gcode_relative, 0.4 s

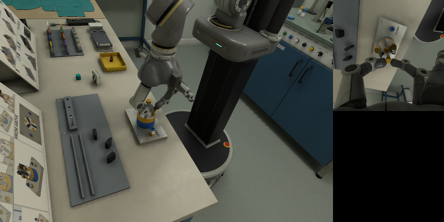R 549 232 938, 0 0 -100, -100 -8 0, 9, tips 0 -17 158, 30 124 157, 0 15 160, -30 124 157. Base. Camera 841 601 1357, -51 -55 -66, -81 56 16

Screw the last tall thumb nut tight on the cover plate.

G91 G1 X0.1 Y1.1 Z-0.5 A0.0 B0.0 C-39.6 S0.0
M100 (thumb) 0.0 -0.6 -1.4
M100 (index) 0.0 -4.7 4.0
M100 (middle) 0.0 -2.6 -2.6
M100 (ring) 0.0 -3.3 3.0
